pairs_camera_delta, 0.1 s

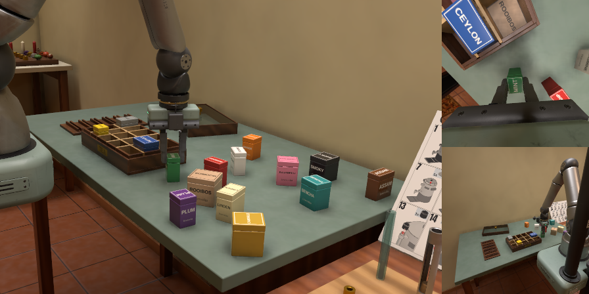R -111 23 1071, -4 95 31, 97 -3 23, 29. Base. Camera 411, 4 -95 -31

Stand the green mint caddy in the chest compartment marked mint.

position x=+0 y=-2 z=-1 rotation rx=+0.0 ry=+0.0 rz=-0.1 grip=-29 | base forward=+0 left=+0 turn_left=+0.0
